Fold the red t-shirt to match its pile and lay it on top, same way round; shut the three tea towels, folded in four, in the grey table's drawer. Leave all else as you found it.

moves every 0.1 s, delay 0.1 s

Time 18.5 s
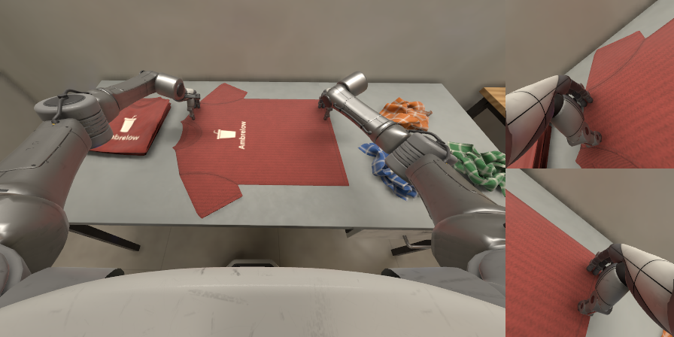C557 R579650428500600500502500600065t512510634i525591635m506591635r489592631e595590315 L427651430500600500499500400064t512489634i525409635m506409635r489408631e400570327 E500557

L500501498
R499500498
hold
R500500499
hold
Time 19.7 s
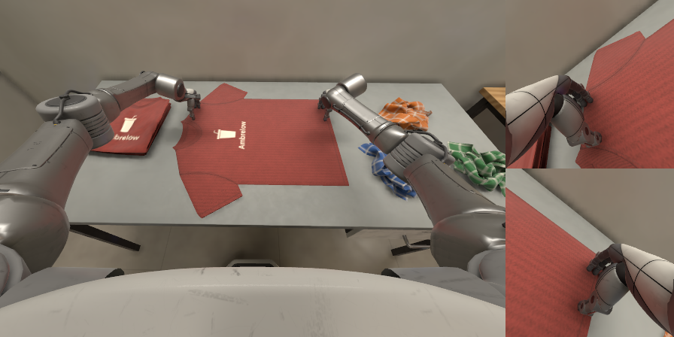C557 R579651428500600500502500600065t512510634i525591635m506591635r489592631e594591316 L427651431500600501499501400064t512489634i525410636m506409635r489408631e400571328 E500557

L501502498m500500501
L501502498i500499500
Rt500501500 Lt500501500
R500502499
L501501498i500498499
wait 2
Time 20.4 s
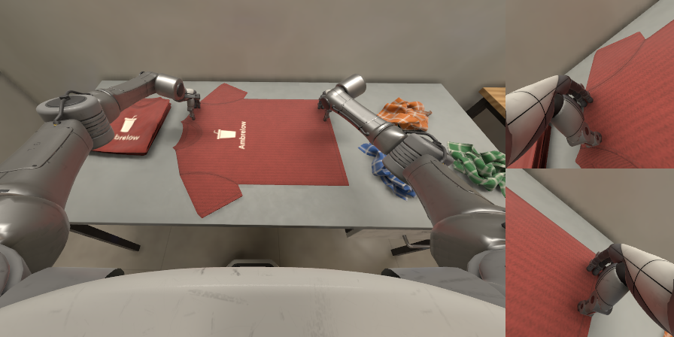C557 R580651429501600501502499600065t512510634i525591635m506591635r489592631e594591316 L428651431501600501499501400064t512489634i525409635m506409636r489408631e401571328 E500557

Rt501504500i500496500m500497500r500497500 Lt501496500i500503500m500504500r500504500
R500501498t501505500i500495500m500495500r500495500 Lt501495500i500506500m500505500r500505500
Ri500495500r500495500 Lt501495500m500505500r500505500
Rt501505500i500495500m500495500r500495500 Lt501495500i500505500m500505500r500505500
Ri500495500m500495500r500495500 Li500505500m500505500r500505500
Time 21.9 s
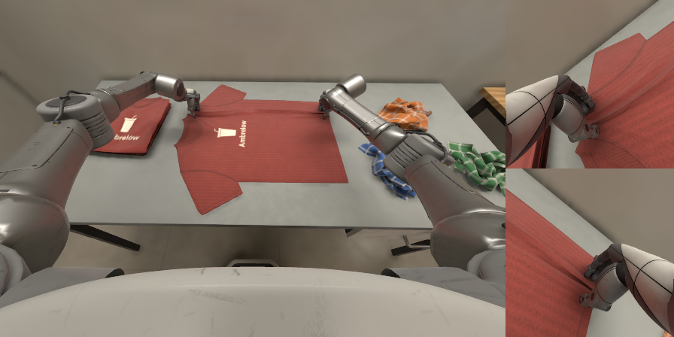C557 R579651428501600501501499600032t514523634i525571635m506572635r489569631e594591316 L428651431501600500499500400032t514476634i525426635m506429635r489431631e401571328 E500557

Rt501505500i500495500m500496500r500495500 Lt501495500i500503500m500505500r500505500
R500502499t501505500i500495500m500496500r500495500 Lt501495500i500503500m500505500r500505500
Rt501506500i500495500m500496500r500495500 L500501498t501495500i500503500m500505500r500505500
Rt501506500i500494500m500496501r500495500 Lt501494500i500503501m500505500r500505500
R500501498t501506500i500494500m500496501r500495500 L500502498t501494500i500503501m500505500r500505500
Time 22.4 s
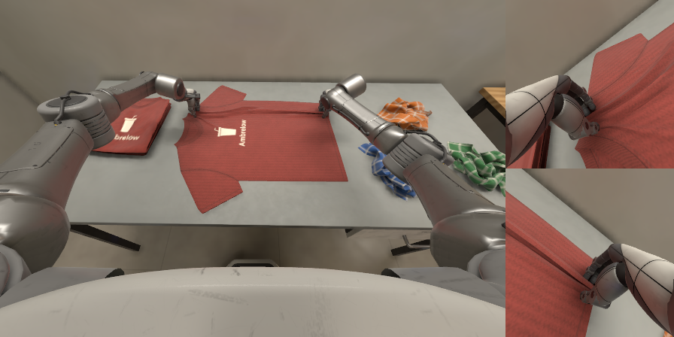C557 R579651429501600501501499600019t515530634i525564636m506566635r489561632e594591316 L428651431501600500499500400020t515470634i525432635m507436635r489439631e401571328 E500557

Rt501506500i500494500m500495500r500495500 Lt501494500i500504500m500505500r500505500
Rt501506500i500494500m500494500r500494500 Lt501494500i500506500m500505500r500505500
Rt501506500i500493500m500494500r500494500 L500501497t501493500i500505500m500506500r500506500
Rt501506500i500492499m500494500r500495500 Lt501493500i500505500m500506500
Rt501507499m500494499 Lt501492499i500506499m500506499
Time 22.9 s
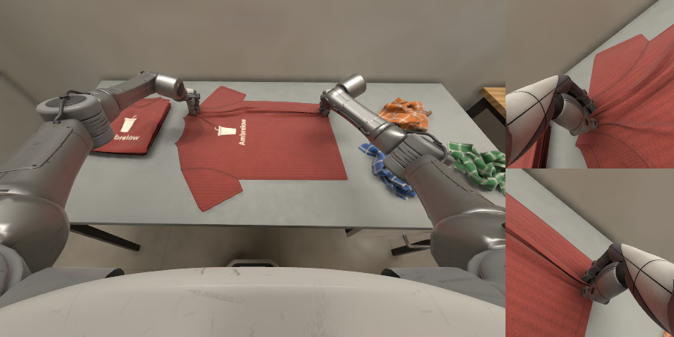C557 R579651429501600501502499600005t516536635i526556636m507558636r489553632e594591316 L428651430501600500499500400007t516465635i525439636m507444636r489447632e401571328 E500557

Rt501503499m500493499 Lt501496499i500506500m500506499
Rt502513497i498493498m500496498 Li500505500
Rt504531488i495485493m499491495 L500501498i500506499m499502499
R500501498t506546477i493477488m498487492 L500501498t502487497i499505498m499504498
Rt507548473i492475486m498485491 Lt504470489i496513494m499509495
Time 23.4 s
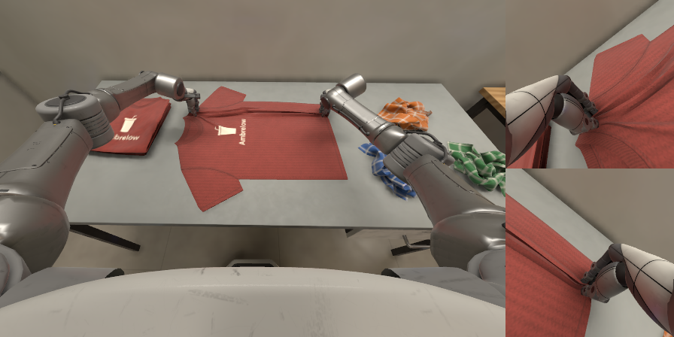C557 R579651428501600501502499600000t516538635i526553635m504555636r489551632e594591316 L428651430501600500499500400003t516465635i525445636m507446636r489448632e401571328 E500557

Rt507546474m501486492 Lt506455478i494521489m499514492
Rt506545475 Lt507451473i495524487m498516491
Rt506545474i492474485 Lt507452473
Rt506545474 Lt507452473i494524487
Rt506545474 Lt507452474i494525487m497517491
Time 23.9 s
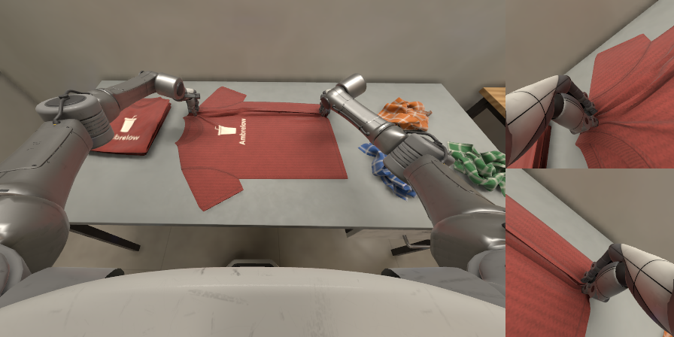C557 R579651428501600501502499600000t517540634i526554635m507555635r489551632e594591316 L428651430501600500499500400001t516462635i525445635m508445636r489448632e401571328 E500557

Rt506545474 Lt507452474
R500502499t506545474 Lt507451473
Rt506545474 Lt507451473i493525487
R500501499t506545474 L501502498t507451473
Rt506545474 Lt507451473
Rt506545474 Lt507450473
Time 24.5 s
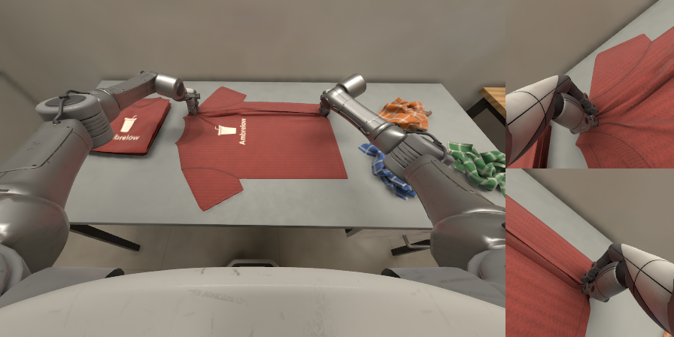C557 R580651429501600501502499600000t517540634i526554635m507555635r489551632e594591316 L428651431501600500499500400001t516463635i525447635m509445637r489448632e401571328 E500557

Rt506545474 Lt507450473
Rt506545474 Lt507450473
Rt506545474 Lt507450472i493525486
Rt506545474 Lt507450472
Rt506545474 Lt507450472
R500502498t506545474 Lt507450472
Rt506545474 Lt507450472
Rt506545474 Lt507450472
R500501499t506545474 Lt507450472
Rt506545474 L500501498t507450472
R500502498t506545474 Lt507450472
Rt506545474 L500502498t507450472
Rt506545474 Lt507450472
Rt506545474 Lt507450472
Rt506545474 Lt507450472
Rt506545474 Lt507450472
R500498499t506545474 L501498498t507450472
R500491498t506545474 L500491498501500500500t507450472
R501481498501500500500t506545474 L500481498502500500500t507450472m496518490
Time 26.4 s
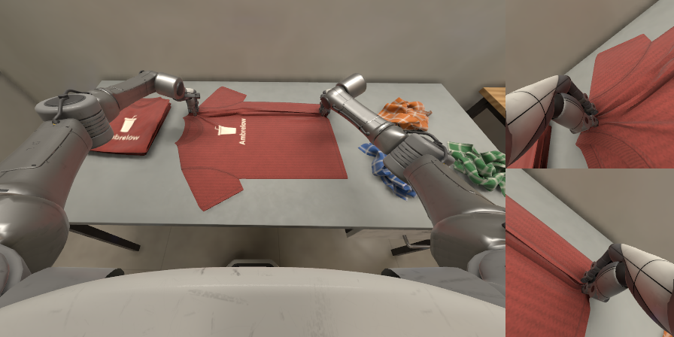C557 R579650428501600500502500600000t517540634i526554635m507555635r489551632e595590315 L428650430501600500499500400001t516463635i525447635m509445637r489448632e400570327 E500557

R501470498503500500500t506545474 L500470497502500500500t507450472
R500465497503499501500t506545474 L500463497503500500500t507450473
R501464497503499501500t506545474 L500462497503500500500t507450473
R501465498502500500500t506545474 L500464498503501500500t507450473
R501465499502500500500t506545474 L500465499502501500500t507450472
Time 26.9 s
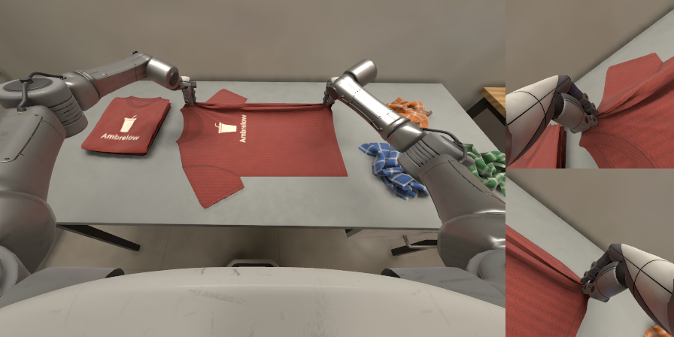C557 R580635428500600505501495600000t517541634i526554636m507555635r489551632e601588313 L428635430500600505499505400001t516462635i525446635m508444637r489448632e392561326 E500557

R500465499503500500500t506545474 L500465499502500500500t507450472
R500465499503500500500t506545474 L500465498503500500500t507450472
R500465498502500500500t506544474e506484504 L500464497503500500500t507450472
R500464498502500500500t506544474 L500464498502500500500t507450472
R501465498503500500500t506544474 L499464498502500500500t507450472
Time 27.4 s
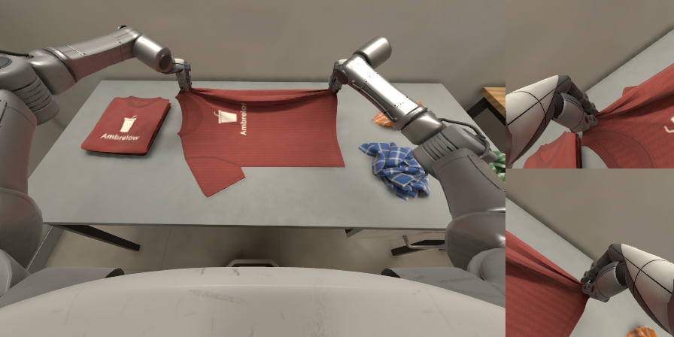C557 R580617428501600510501490599000t517541634i526554636m507555635r489551632e606582313 L428617430500599510498510401001t516462635i525446635m508444637r489448632e386550324 E500557

R501465499503500501500t506544475 L500466498503500500500t507450472
R500469499502500501500t506544475 L500468498503500500500t507450472
R500475499502500500500t506544475 L500476498t507450472
R501484499t506544475 L500484499501500500500t507450472
Rt506544475 L500493499t507450472
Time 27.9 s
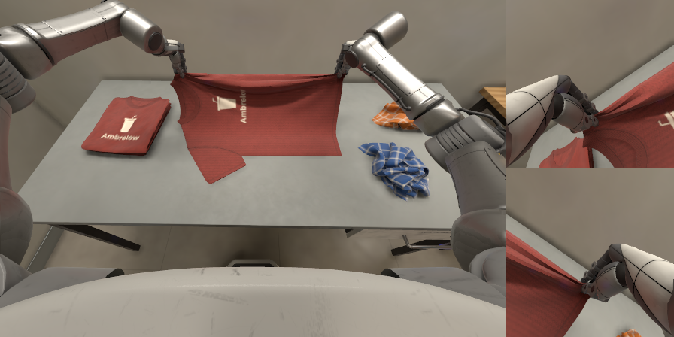C557 R580601428500599515502485599000t517541634i526554636m507555636r489551632e609575314 L428601430500599515498515401001t516462635i525446636m508444637r489448632e383541323 E500557

Rt506544475 Lt507450472
Rt506544475 Lt507450472
Rt506544475 Lt507450472
Rt506544475 Lt507450472
Rt506544475 Lt507450472
R500498498t506544475 L499499498t507450472
Rt506544475 Lt507450472
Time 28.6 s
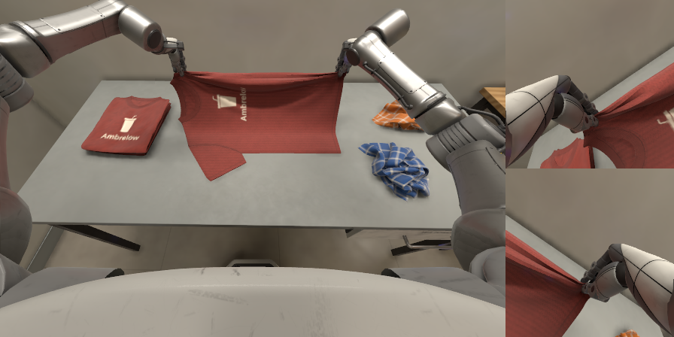C557 R580601428500599514502486599000t517541634i526554636m507555636r489551632e609575314 L427601430500599515498515401001t516462635i525446636m508444637r489448632e383541323 E500557

Rt506544475 Lt507450472
Rt506544475 Lt507450472
Rt506544475 Lt507450472
Rt506544475 Lt507450472
Rt506544475 Lt507450472
Rt506544475 Lt507450472
Rt506544475 Lt507450472
Rt506544475 Lt507450472
Rt506544475 Lt507450472
Rt506544475 Lt507450472
Rt506544475 Lt507450472
Rt506544475 Lt507450472
Rt506544475 Lt507450472
Rt506544475 Lt507450472
Rt506544475 Lt507450472
Rt506544475 Lt507450472
Rt506544475 Lt507450472
Rt506544475 Lt507450472
Rt506544475 Lt507450472
Rt506544475 Lt507450472
Rt506544475 Lt507450472
Rt506544475 Lt507450472
Rt506544475 Lt507450472
Rt506544475 Lt507450472
Rt506544475 Lt507450472
Rt506544475 Lt507450472
Rt506544475 Lt507450472
R500495499t506544475 L500495499t507450472
R500488500501500500500t506544475 L500488500502500500500t507450472
R500478502503500500500t506544475 L500478502503500500500t507450472
R500468505504500500500t506544475 L500468505504500500500t507450472
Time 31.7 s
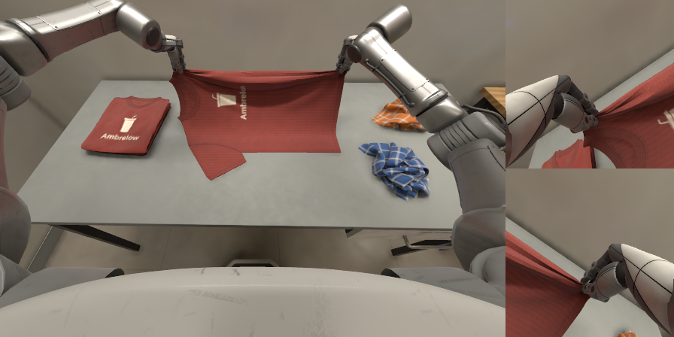C557 R580597428500599515502485599000t517541634i526554636m507555636r489551632e609574314 L427598430500599516499516401001t516462635i525446636m508444637r489448632e383540322 E500557

R501462507505500500500t506544475 L500461507505500500500t507451472
R501459507506500500500t506544475 L500460507505500500500t507451472
R501460507506500500500t506544475 L500459507505500500500t507451472
R501459507505500500500t506544475 L500459507506500500500t507451472
R501459507505500500500t506544475 L500459506506500500500t507451472
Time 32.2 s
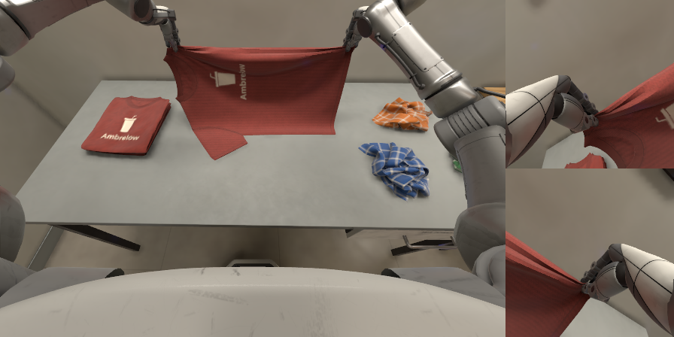C557 R581578433500597525502475597000t517541634i526554636m507555636r489551632e609567317 L427578435500597525499525403001t516462635i525446636m508444637r489448632e383533322 E500557

R500459507506500500500t506544475e494480510 L499460506506500500500t507451472
R500459507506500500500t506544475e494479509 L499459507505500500500t507451472
R500460506506500500500t506544475 L500459507505500500500t507451472
R500460507506500500500t506544475 L501459507506500500500t507451472
R501460507505500499500t506544475 L500460506506500501500t507451472
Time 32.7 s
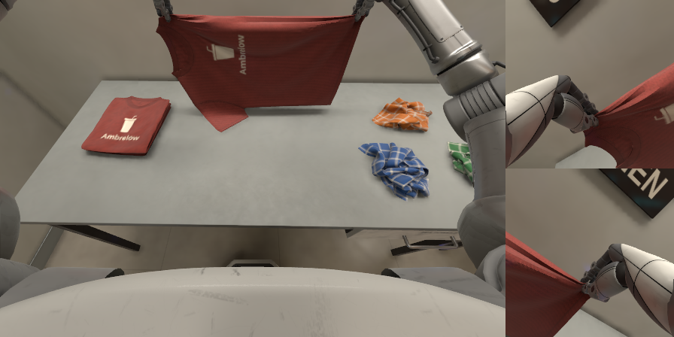C557 R581557438500594534502466594000t517541634i526554636m507555636r489551632e607557321 L427557440501594534499534406001t516462635i525446636m508444637r489448632e385525322 E500557

R500459507505500499500t506544475 L499460506506500501500t507451472
R500459506506500500500t506544475 L500459507506500500500t507451472
R500459506506500500500t506544475 L500460507506500500500t507451472
R501459507506500500500t506544475m498485492 L501460506506500500500t507451472
R501463506506500500500t506544475 L500463505505500500500t507451472
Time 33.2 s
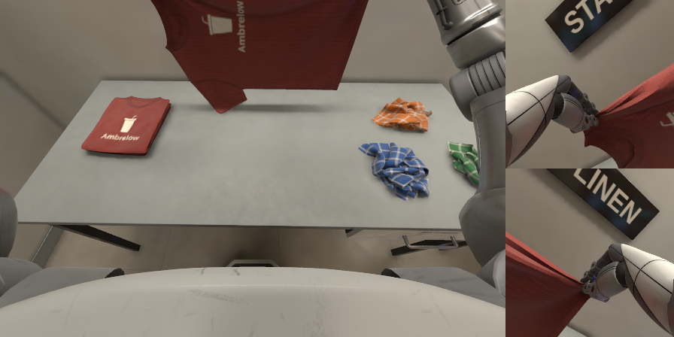C557 R581533444500590543501457590000t517541634i526554636m508555636r489551632e602545325 L427534446500590544498544410001t516462635i525446636m508444638r489448632e389517323 E500557

R501470504t506544474 L499470504504500500500t507451472
R500480502503500500500t506545474 L500479503503500500500t507451472
R499490500t506545474 L500490500t507451472
R500497499t506545474 Lt507451472
Rt506545474 L500499498t507451472
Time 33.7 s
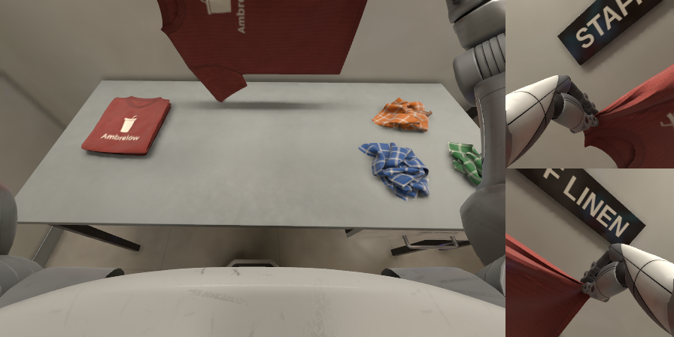C557 R581525446500588547501453588000t517541634i526554636m510555636r489551632e599540327 L427525448500588547498547412001t516462635i525446636m508444638r489448632e392514324 E500557

Rt506545474 Lt507451472
Rt506545474 Lt507451472
Rt506545474 Lt507451472
Rt506545474 Lt507451472
Rt506545474 Lt507451472
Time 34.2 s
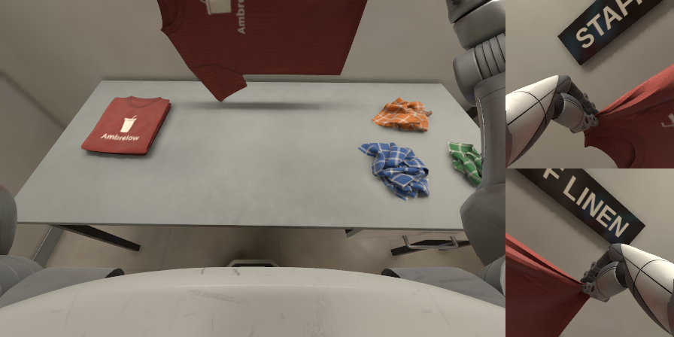C557 R581525446500588547501453588000t517541634i526554636m510555636r489551632e599540327 L427525448500588547498547412001t516462635i525446636m508444638r489448632e392514324 E500557

Rt506545474 Lt507451472
Rt506545474 Lt507451472
Rt506545474 Lt507451472
Rt506545474 Lt507451472
Rt506545474 Lt507451472
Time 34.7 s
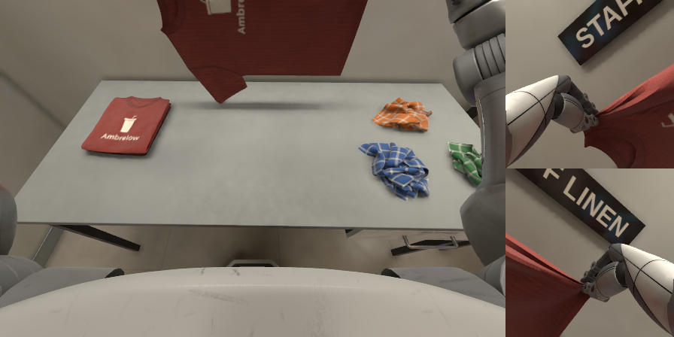C557 R581525446500588547501453588000t517541634i526554636m509555636r489551632e599540327 L427525448500588547498547412001t516462635i525446636m508444638r489448632e392514324 E500557

Rt506545474 Lt507451472
Rt506545474 Lt507451472
Rt506545474 Lt507451472
Rt506545474 Lt507451472
Rt506545474 Lt507451472
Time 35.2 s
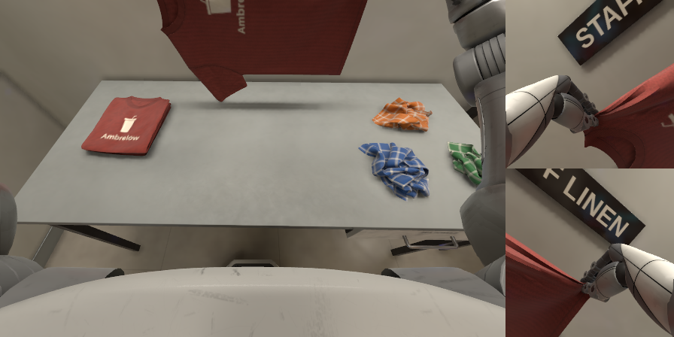C557 R581525446500588547501453588000t517541634i526554636m509555636r489551632e599540327 L427525448500588547498547412001t516462635i525446636m508444638r489448632e392514324 E500557

Rt506545474 Lt507451472
Rt506545474 Lt507451472
R500500496t506545474 L500500496t507451472
R500503491t506545474 L500503491t507451472
R500508485t506545474 L499508484t507451472
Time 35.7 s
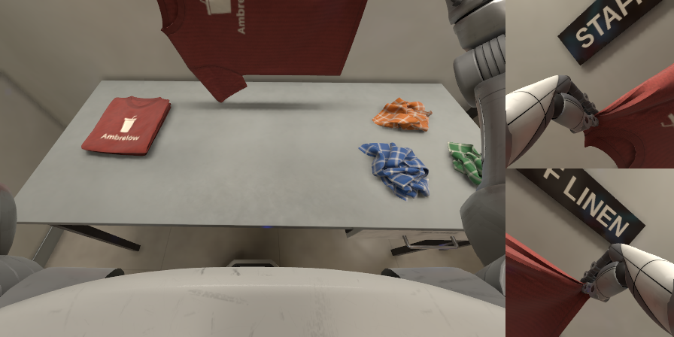C557 R581525445500588547501453588000t517541634i526554636m509555636r489551632e599540327 L427525447500588548498548412001t516462635i525446636m508444638r489448632e392514323 E500557

R500513478t506545474e517515490 L499513477t507451472
R500517473t506545474 L499516473t507451472
R500518472t506545474 L500518472t507451472
R500519474t506545474 L500519473t507451472
R501519475t506545474 L499520474t507451472
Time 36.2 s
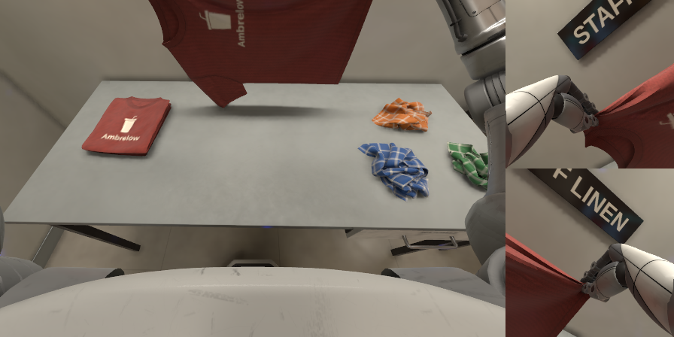C557 R581534433501588548501452588000t517541634i526554636m509555636r489551632e612552319 L427535434500588548498548412001t516462635i525446636m508444638r489448632e378515315 E500557

R500520475t506545474 L499519475t507451472
R500520474t506545474 L500519474t507451472
R500520473t506545474 L500520474t507451472
R500520474t506545474 L499520474t507451472
R500520475t506545474 L499520474t507451472
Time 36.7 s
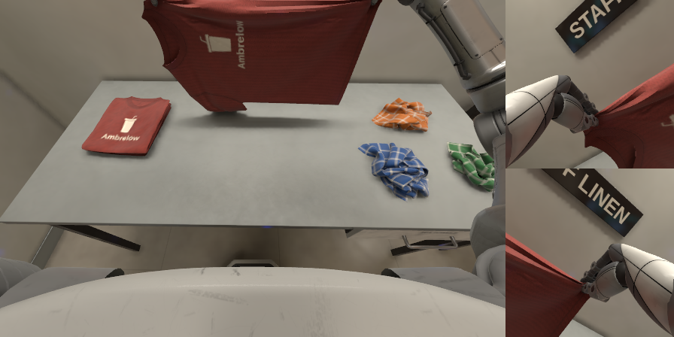C557 R581544421500588548501452588000t517541634i526554636m509555636r489551632e619560311 L427545423500588548498548412001t516462635i525446636m508444638r489448632e371517309 E500557

R500520475t506545474 L499520475t507451472
R500520475t506545474e513512483 L500520475t507451472
R500521475t506545474 L500521475t507451472
R501521475t506545474 L499520475t507451472
R500521475t506545474 L499520476t507451472
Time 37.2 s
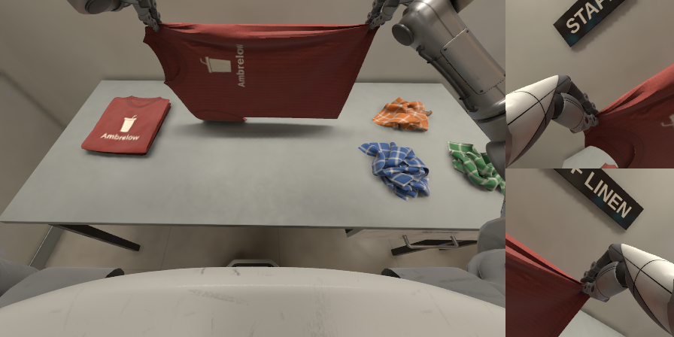C557 R581556407500588548501452588000t517541634i526554636m509555636r489551632e627568299 L427556409500588548498548412001t516462635i525446636m508444638r489448632e363520301 E500557

R500522475t506545474 L500521476500500500500t507451472
R500522476t506545474 L500522476t507451472
R500522477t506545474 L499522476t507451472
R500522477t506545474 L500522476t507451472
R500523477t506545474 L500522477t507451472
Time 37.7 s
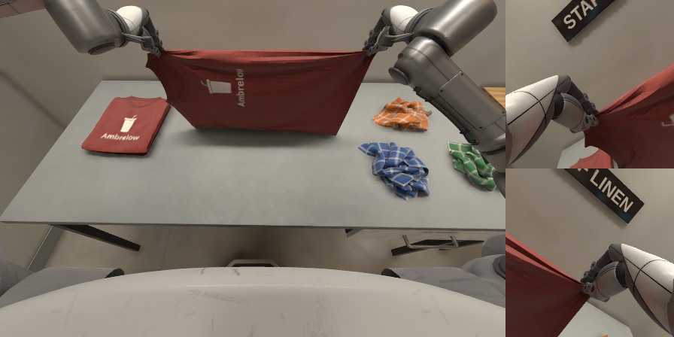C557 R580567396500588548501452588000t517541634i526554636m509555636r489551632e631575290 L426567398500588548499548412001t516462635i525446636m508444638r489448632e359523296 E500557

R500523477t506545474 L499522478t507451472
R500523477t506545474 L499523478t507451472
R500523477t506545474 L499523477t507451472
R500522479t506545474 L500522479t507451472
R500517484t506545474 L500518483t507451472
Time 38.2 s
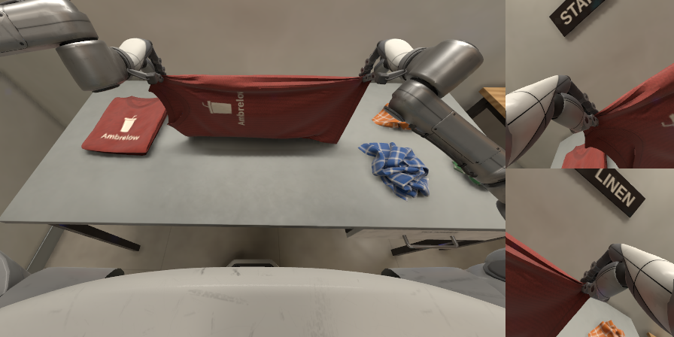C557 R580581384500588548501452588000t517541634i526554636m509555636r489551632e635584276 L426581386501588548499548412001t516462635i525446636m508444638r489448632e354528291 E500557

R500511489t506545474 L500512489t507451472
R500505495t506545474e501500497 Lt507451472
Rt506545474 Lt507451472
Rt506545474 Lt507451472
Rt506545474 L500499498t507451472
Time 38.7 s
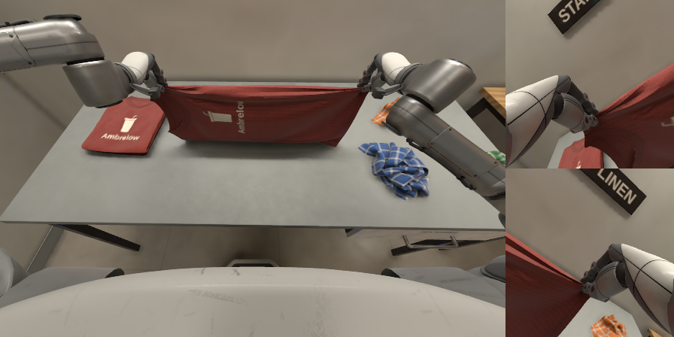C557 R580584381500588547501453588000t517541634i526554636m509555636r489551632e635586274 L426584383500588548498548412001t516462635i525446636m508444638r489448632e354529290 E500557

Rt506545474 Lt507451472
Rt506545474 Lt507451472
Rt506545474 Lt507451472
Rt506545474 Lt507451472
Rt506545474 Lt507451472
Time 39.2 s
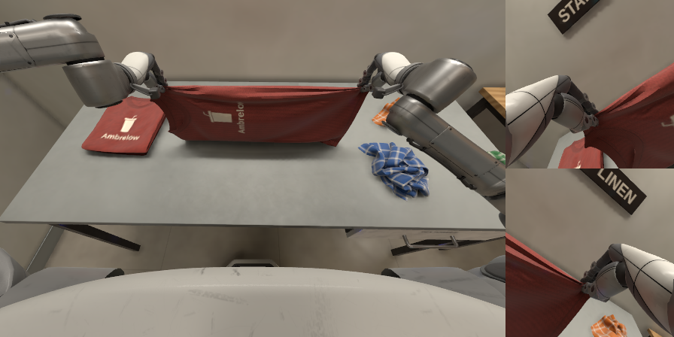C557 R580584381500588547501453588000t517541634i526554636m509555636r489551632e635586274 L426584383500588548498548412001t516462635i525446636m508444638r489448632e354529290 E500557

Rt506545474 Lt507451472
Rt506545474 Lt507451472
Rt506545474 Lt507451472
Rt506545474 Lt507451472
Rt506545474 Lt507451472
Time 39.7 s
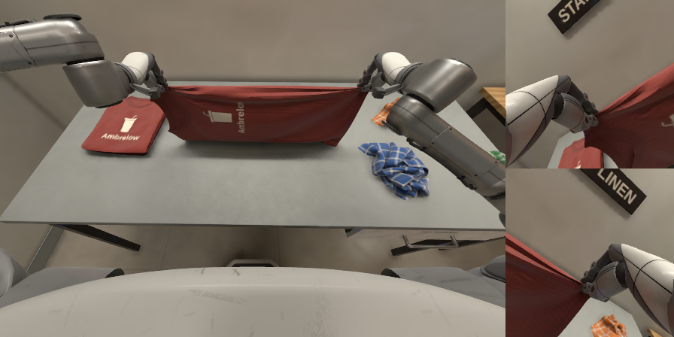C557 R580584381500588547501453588000t517541634i526554636m509555636r489551632e635586274 L426584383500588548498548412001t516462635i525446636m508444638r489448632e354529290 E500557

Rt506545474 Lt507451472
Rt506545474 Lt507451472
Rt506545474 Lt507451472
R500499497t506545474 L499499498t507451472
R500502492t506545474 L499502493t507451472
R500505486t506545474 L499505486t507451472
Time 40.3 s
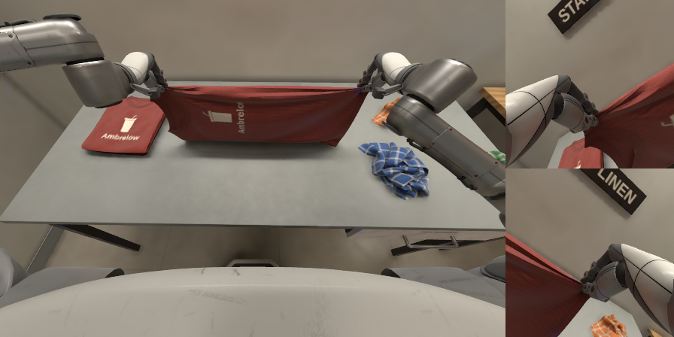C557 R580584380500588547501453588000t517541634i526554636m509555636r489551632e636586273 L426585382500588548499548412001t516462635i525446636m508444638r489448632e353529290 E500557

R500508478t506545474 L500508477t507451472
R500511472t506545474 L500510471t507451472
R500513469t506545474 L500513469t507451472
R500514470t506545474 L499514470t507451472e495501491
R500516471t506545474 L499516471t507451472
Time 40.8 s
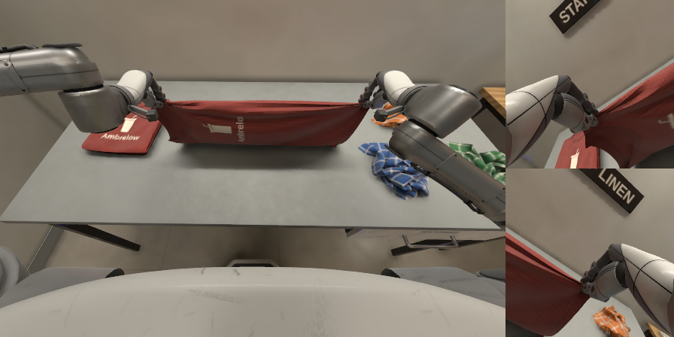C557 R580591367500588548501452588000t517541634i526554636m509555636r489551632e638590260 L426591369501588548499548412001t516462635i525446636m508444638r489448632e350531285 E500557

R500516472t506545474 L500516472t507451472
R500516473t506545474 L499517473t507451472
R500516474t506545474e500506474 L499516474t507451472
R500514479t506545474 L500513480t507451472e495519492
R500510486t506545474 L501510486t507451472e493528489
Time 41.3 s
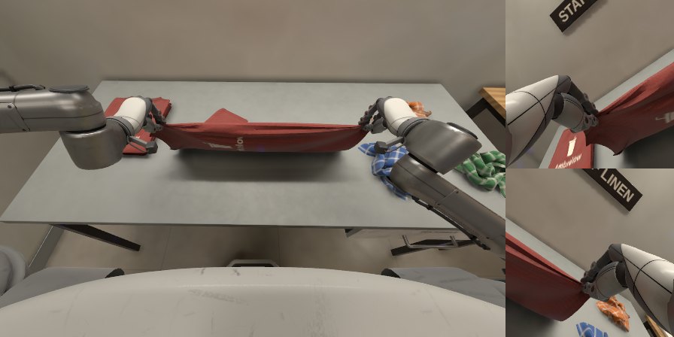C557 R580599354500588548501452588000t517541634i526554636m509555636r489551632e638594246 L426600356500588548498548412001t516462635i525446636m508444638r489448632e348536280 E500557

R499507489t506545474 L500508489t507451472e492537484
R500507490t506545474e501499491 L501508490500501500500t507451472e492551478
R500507489t506545474e506490490 L501508489t507451472e495568469
R500508487t506545474e512477491 L500508487t507451472e503586459
R500510485t506545474e515471492 L499510486t507451472e515604451
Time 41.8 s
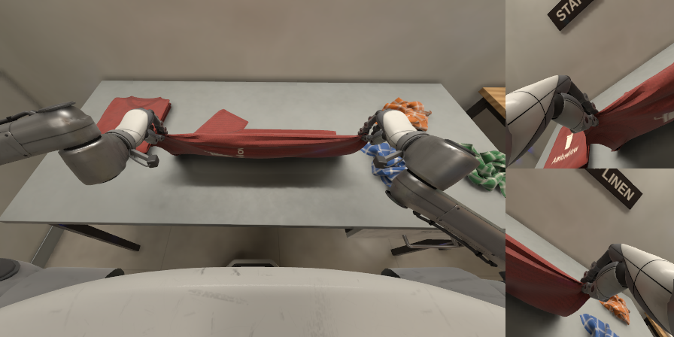C557 R580604348500588548501452588000t517541634i526554636m509555636r489551632e640591239 L426604350501588547497547412001t516462635i525446636m508444638r489448632e345566266 E500557

R500511485t506545474e513473492 L499510486t507451472e535617444
R500512486t506545474e508482491 L498512486t507451472e560622441
R500512486t506545474e502494488 L498513486t507451472e584616443
R501513485t506545474e498503485 L499514485t507451472e602599450
R501515483t506545474e496507481 L500516484t507451472e603573456
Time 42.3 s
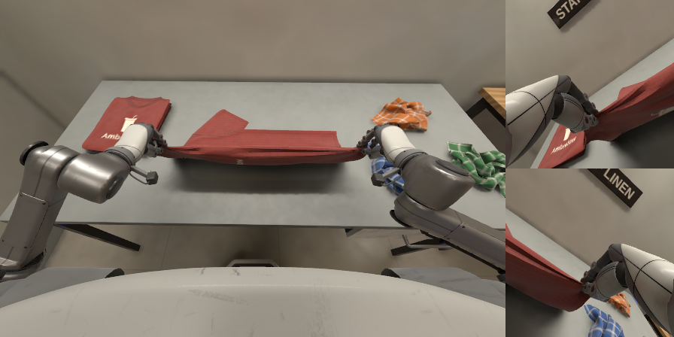C557 R580609342500588548501452588000t517541634i526554636m509555636r489551632e644584235 L425610344501588547498547412001t516462635i525446636m508444638r489448632e367614243 E500557

R500520481t506545474 L500521481501499501500t507451472e572539456
R500523479t506545474 L500523480t507451472
R499524478t506545474 L499524479501499500500t507451472
R499524479t506545474 L499524478t507451472e494487458
R499525479t506545474 L499525479t507451472e483481461
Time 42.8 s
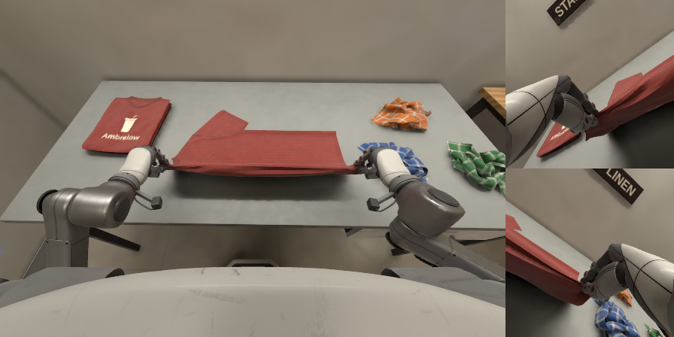C557 R580622331500588548501452588000t517541634i526554636m509555636r489551632e638590219 L425623333500588548499548412001t516462635i525446636m508444638r489448632e396631215 E500557

R500525480t506545474 L500526480t507451472e489482464
R500525481t506545474 L500526481t507451472e500486465
R500526481t506545474 L499525481t507451472e505488467
R499526482t506545474 L499526482t507451472e506488470
R499526483t506545474 L499527483t507451472e506489473
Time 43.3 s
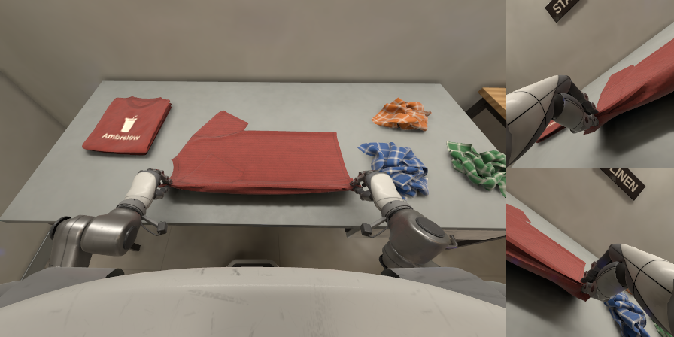C557 R579636321500588548501452588000t517541634i526554636m509555636r489551632e629596204 L425637323500588548499548412001t516462635i525446636m508444638r489448632e395623197 E500557

R500527484t506545474 L499527483t507451472e506489476
R500525485t506545474 L499525485t507451472e506490480
R500520489t506545474 L500520489t507451472e504493486
R500513493t506545474 L500513493t507451472e502496492
Rt506545474 Lt507451472e501498497
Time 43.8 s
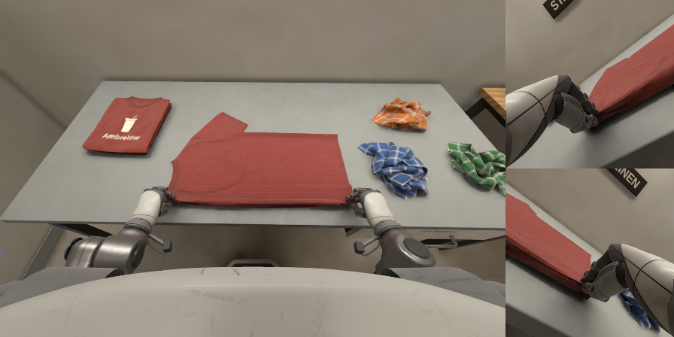C557 R579647315500588548501452588000t517541634i526554636m509555636r489551632e622600195 L425648317500588548499548412001t516462635i525446636m508444638r489448632e397619188 E500557

Rt506545474 L499501500t507451472
Rt506545474 Lt507451472
R500500500t506545474 Lt507451472
Rt506545474 Lt507451472
Rt506545474 Lt507451472
R500500501t506545474 L499501501t507451472
Rt506545474 Lt507451472
